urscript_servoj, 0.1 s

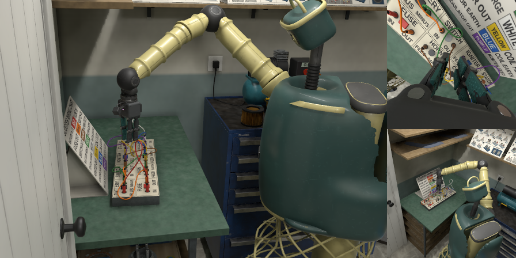R joints 132 19 49 102 -51 -63 5, 712 1 174, 0 1 -100, 80 -60 -1, 22. Torso joints 595. Base. Camera 210 1372 813, 16 -91 -38, -98 -19 4
servoj([2.3071, 0.3248, 0.8468, 1.7723, -0.8859, -1.0955, 0.0899])
rq_move(205)
set_torso([0.595])
set_base([0.000, 0.000, 0.0000])

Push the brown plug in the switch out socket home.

servoj([2.2692, 0.2984, 0.8425, 1.7598, -0.9146, -1.0688, 0.0980])
set_base([0.000, 0.000, 0.0001])
